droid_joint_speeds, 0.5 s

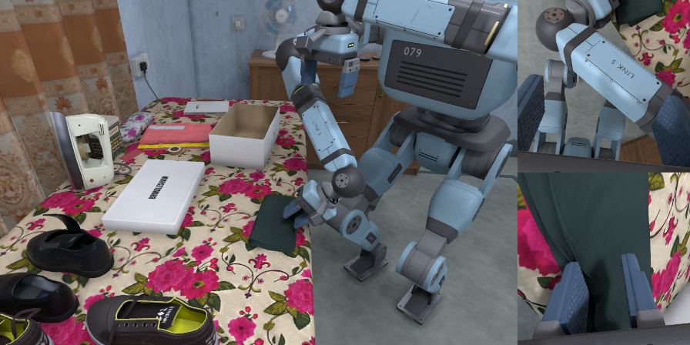R joints 85 -3 -123 71 61 -87 45, 661 -19 801, 45 -54 -71, 45 -54 70, 31. L joints 98 13 -83 84 -83 100 -108, 600 -9 1138, 0 0 -100, 0 -100 0, 94. Torso joints 266. Camera 1152 438 1349, -54 -66 -53, -77 63 0

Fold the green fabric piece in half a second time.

[0.06, 0.20, 0.26, 0.10, 0.27, 0.18, -0.22, 0.39, 0.00, 0.00, 0.00, 0.00, 0.00, 0.00, 0.00, 0.00, 0.003]
